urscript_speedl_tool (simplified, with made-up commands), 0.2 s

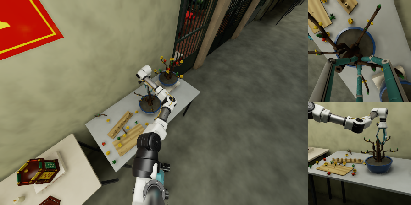R -58 992 755, 4 100 -7, 27 6 96, 12, tips 0 -12 199, 10 7 198, -11 6 199. Base. Head -83 58. Camera 1253, 0 85 53, 100 0 0

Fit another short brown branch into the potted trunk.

speedl(in_tool([0.000, 0.000, 0.000, 0.00, 0.00, 0.00]), a=5)
rq_move(234)
set_thumb([0.000, -0.011, 0.002])
set_index([0.006, 0.001, 0.001])
set_middle([-0.009, 0.009, 0.002])
set_base([0.000, 0.000, 0.00])
set_head([0.00, 0.00])
